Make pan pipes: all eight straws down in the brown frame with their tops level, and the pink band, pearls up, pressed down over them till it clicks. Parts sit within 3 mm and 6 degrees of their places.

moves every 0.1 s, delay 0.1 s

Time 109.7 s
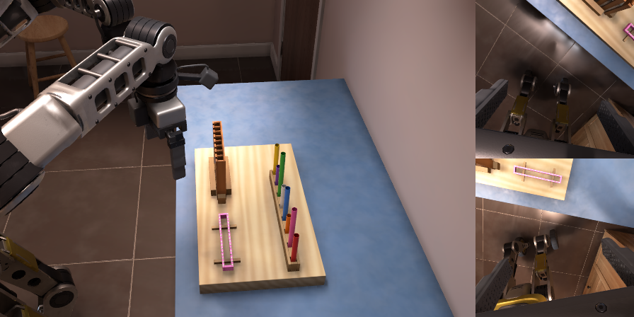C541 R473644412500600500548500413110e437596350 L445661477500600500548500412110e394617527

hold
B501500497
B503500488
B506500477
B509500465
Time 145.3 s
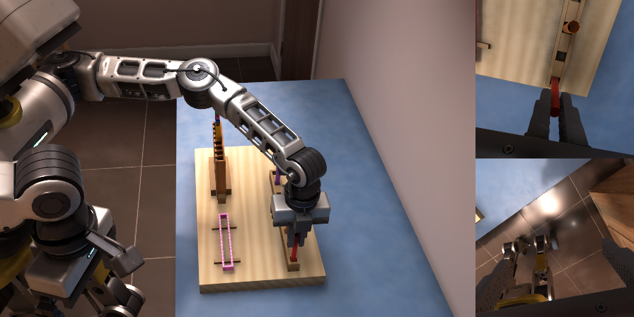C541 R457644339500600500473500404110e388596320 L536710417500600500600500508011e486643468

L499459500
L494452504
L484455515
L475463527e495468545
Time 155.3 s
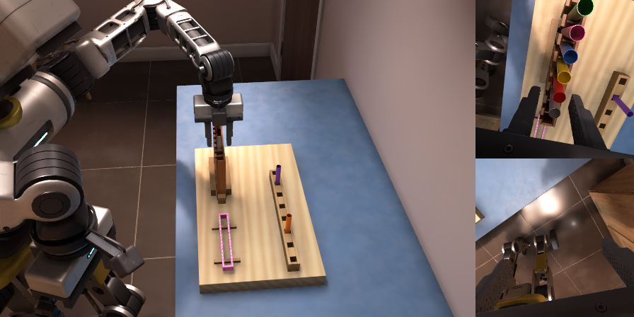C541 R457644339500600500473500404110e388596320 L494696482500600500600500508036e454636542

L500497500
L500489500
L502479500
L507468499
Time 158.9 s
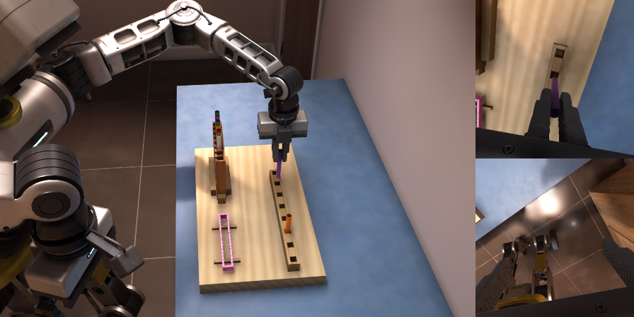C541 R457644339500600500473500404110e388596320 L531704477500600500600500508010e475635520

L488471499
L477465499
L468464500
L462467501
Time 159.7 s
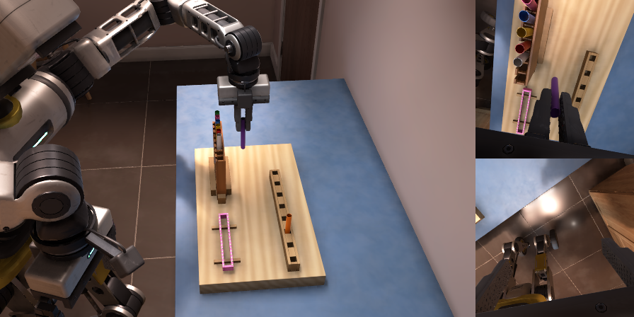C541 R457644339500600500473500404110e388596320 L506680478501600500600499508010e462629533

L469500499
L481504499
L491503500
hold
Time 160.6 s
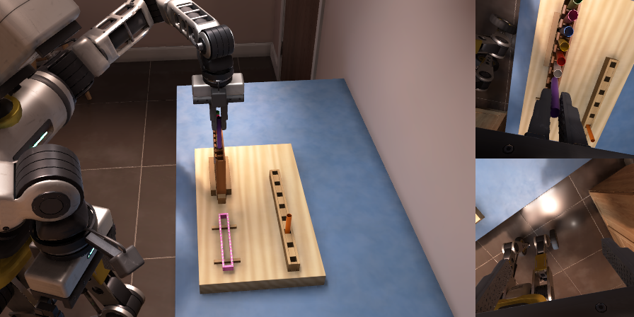C541 R457644339500600500473500404110e388596320 L494681477500600500600500508010e456630539

L501534500
L500531500
L499522500
L499511500
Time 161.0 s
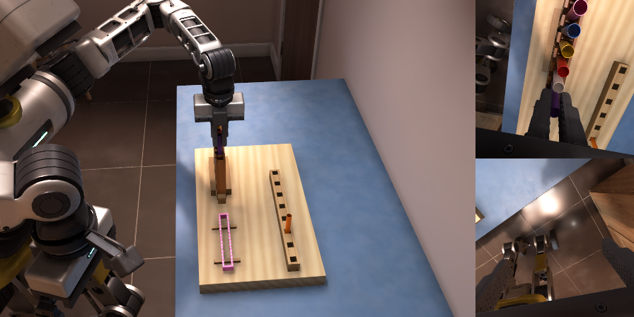C541 R457644339500600500473500404110e388596320 L494694477500600500600500508010e458635539

L500503500
hold
hold
L500500500500500500525
hold
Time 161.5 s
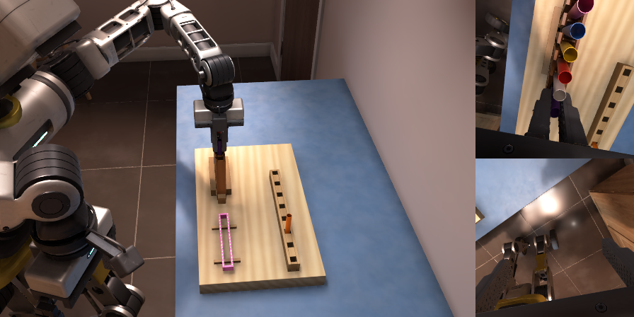C541 R457644339500600500473500404110e388596320 L494696477500600500600500508010e457635539

hold
hold
L500495500
L500485500e498493500
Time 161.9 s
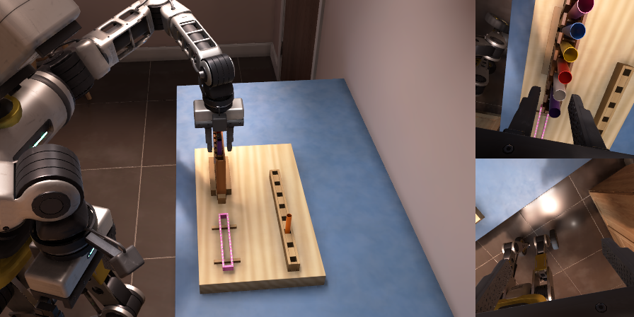C541 R457644339500600500473500404110e388596320 L494696477500600500600500508035e457635539

L504475497e501488496
L509467491
L519472481
L529487470
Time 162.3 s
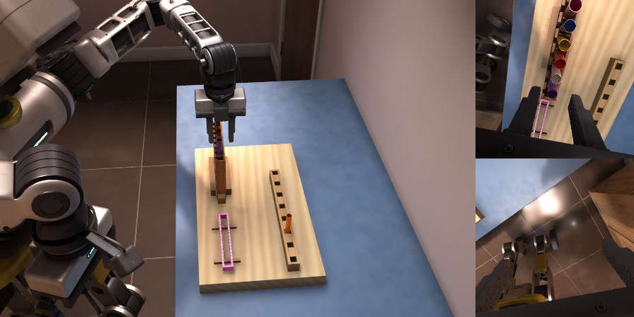C541 R457644339500600500473500404110e388596320 L496686476500600500600500508035e458631537

L536501464
L538507462
L538512462e529495456
L537516463
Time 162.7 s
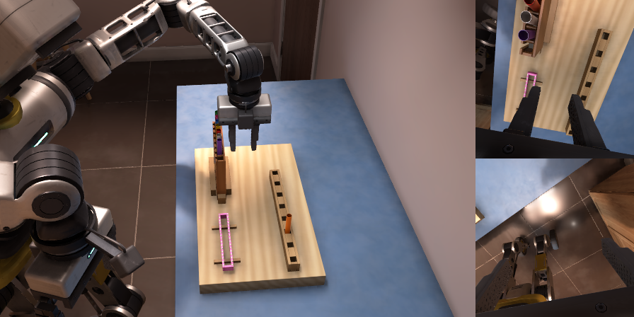C541 R457644339500600500473500404110e388596320 L510684461500600500600500508035e471626522

L536520465
L535525467
L531532470
L527539474
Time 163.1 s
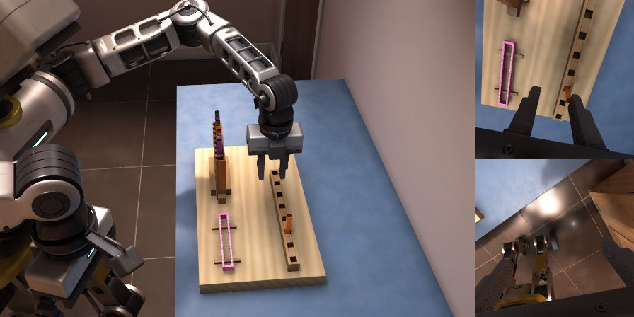C541 R457644339500600500473500404110e388596320 L525692446499600500600501508035e482628502

L520544482
L511546491
L505541497
L502530500
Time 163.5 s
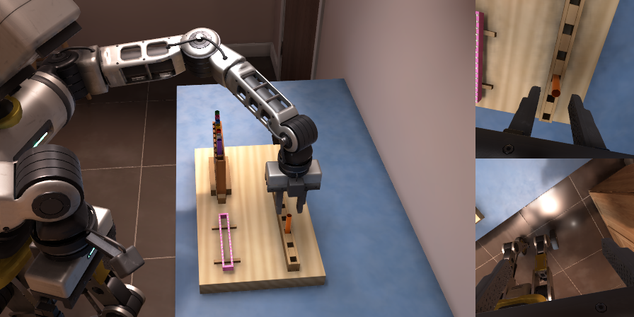C541 R457644339500600500473500404110e388596320 L534710437499600500600501508035e486639489

L500517500
hold
L500501500
hold
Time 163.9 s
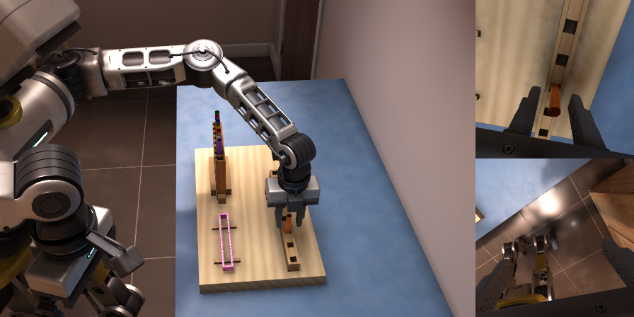C541 R457644339500600500473500404110e388596320 L534718437500600500600500508035e487643488

hold
L500500501500500500475
hold
L500500500
hold
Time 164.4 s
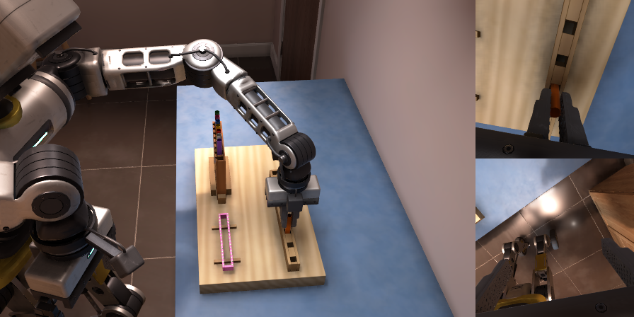C541 R457644339500600500473500404110e388596320 L534718437500600500600500508011e487643488

L500495500
L500486500
L500472500
L499458500e497475503
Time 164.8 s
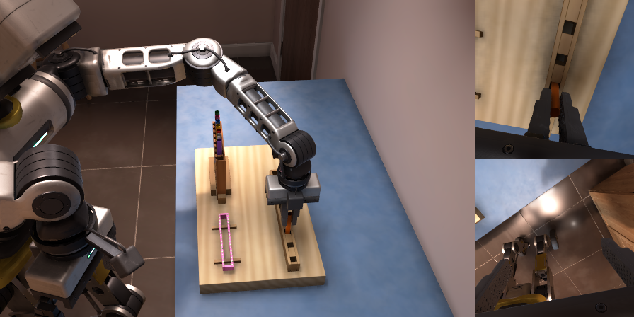C541 R457644339500600500473500404110e388596320 L534716437500600500600500508011e487642488

L493452503e495471509
L481454508
L471460517
L467467526
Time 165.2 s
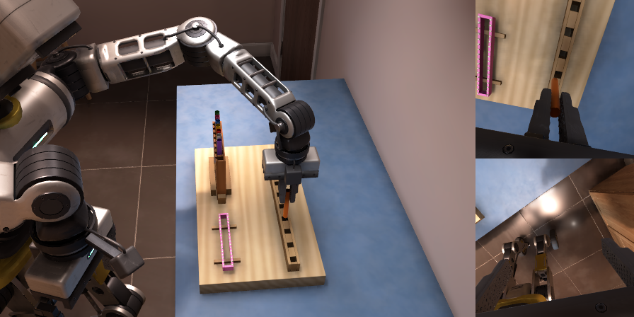C541 R457644339500600500473500404110e388596320 L530697439500600500600500508011e484631494

L466474532
L466478536
L466482539
L466486541
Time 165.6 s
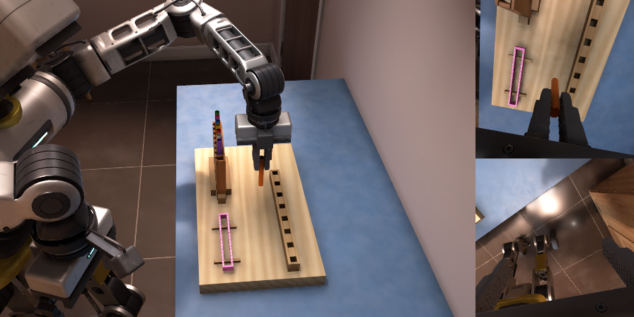C541 R457644339500600500473500404110e388596320 L516685452501600500600499508011e476624512

L466490540
L466494536e471507537
L470499526e475505528
L477504515e484506517
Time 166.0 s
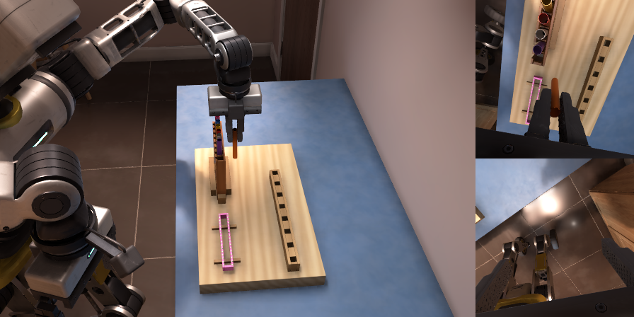C541 R457644339500600500473500404110e388596320 L502680469501600500600499508011e464626531

L485505506
hold
hold
L500500500
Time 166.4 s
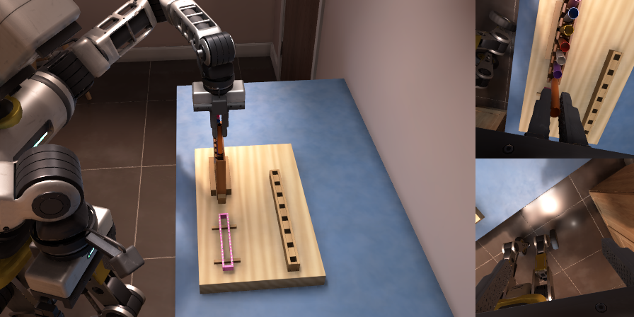C541 R457644339500600500473500404110e388596320 L495681473500600500600500508011e459628536

hold
L500504500
L500510500
L500519501
L500529501
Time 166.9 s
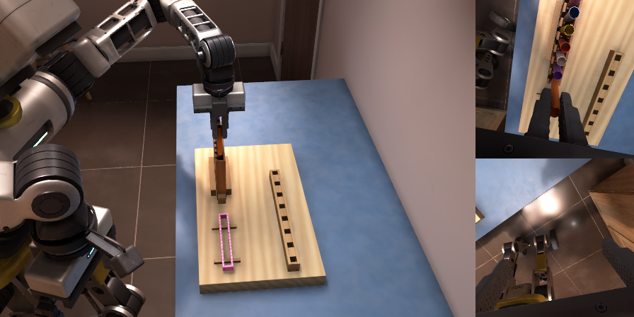C541 R457644339500600500473500404110e388596320 L495683473500600500600500508011e460628536

L500531500
L500524499
L500514500
L500506500
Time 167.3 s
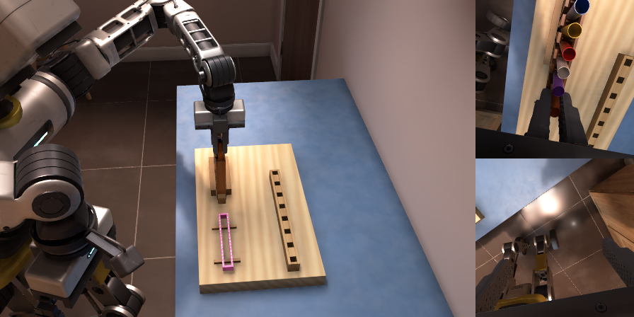C541 R457644339500600500473500404110e388596320 L495694473500600500600500508011e461632536

hold
hold
L500500500500500500533
hold
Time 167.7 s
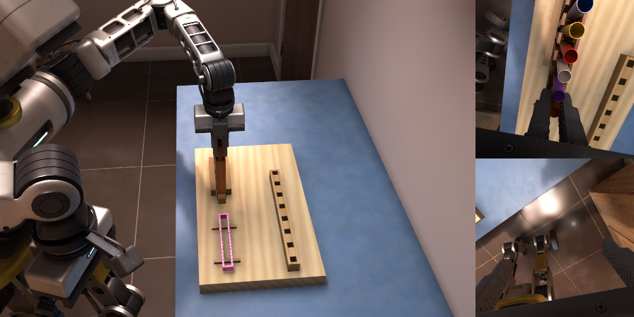C541 R457644339500600500473500404110e388596320 L495696473500600500600500508011e461633536

hold
hold
L500495500
L500487500
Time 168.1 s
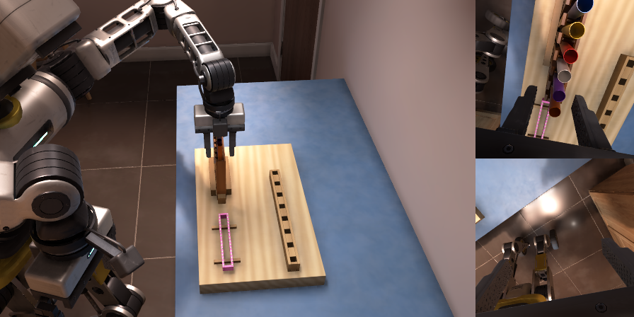C541 R457644339500600500473500404110e388596320 L495696473500600500600500508044e461633536

L501479494
L502473484e508484488
L503478470e516478477
L504492458e524482467
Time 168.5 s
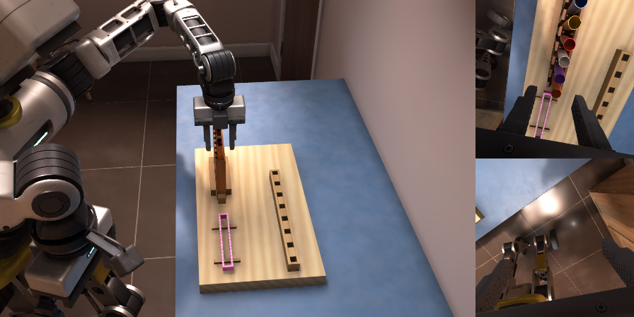C541 R457644339500600500473500404110e388596320 L495688470500600500600500508044e462629534

L504506452e528489461
L504514451e528494458
L504521453e525499458
L504529457
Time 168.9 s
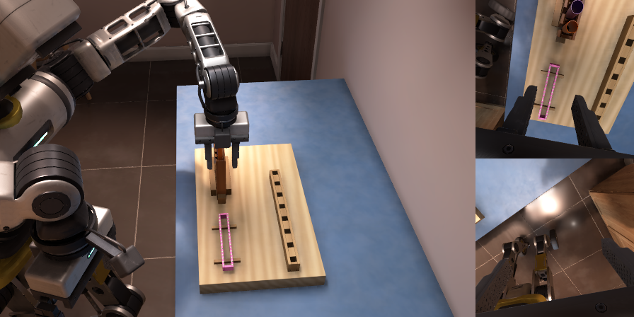C541 R457644339500600500473500404110e388596320 L497688450500600500600500508044e473623518

L503534466
L503537476
L502534485
L501525493
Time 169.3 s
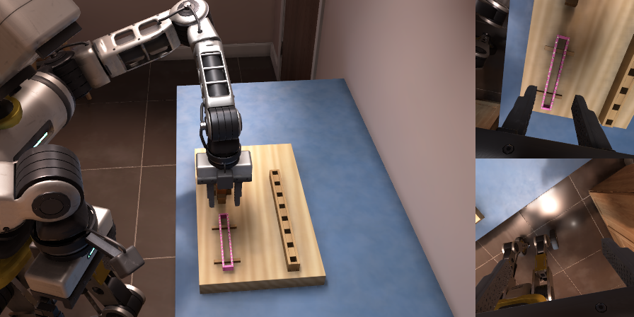C541 R457644339500600500473500404110e388596320 L498702435500600500600500508044e481628502

L500514498
L500506500
hold
hold
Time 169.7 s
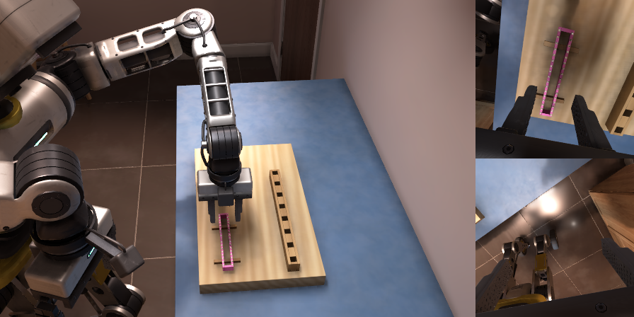C541 R457644339500600500473500404110e388596320 L498709433500600500600500508044e483631500

hold
L500506500
L500514500
L500526500
